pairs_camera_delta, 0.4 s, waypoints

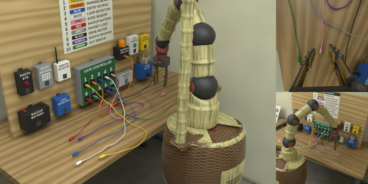R 143 -61 2131, 0 86 52, -87 -26 42, 44. Base. Camera 1733, 0 -90 -43

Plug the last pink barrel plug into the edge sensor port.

position x=+15 y=-9 z=+21 rotation rx=-2.1 ry=+9.9 rz=+2.7
